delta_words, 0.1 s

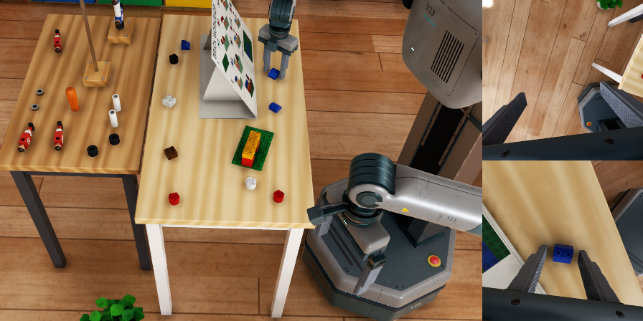R 178 1345 1449, 0 100 0, 81 0 -59, 54. L 237 962 515, 0 100 0, -44 0 90, 128. Base. Camera 1365, 4 79 61, 100 -5 0

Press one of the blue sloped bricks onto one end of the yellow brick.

R down 2 tipaway 0 L right 0 B500500500
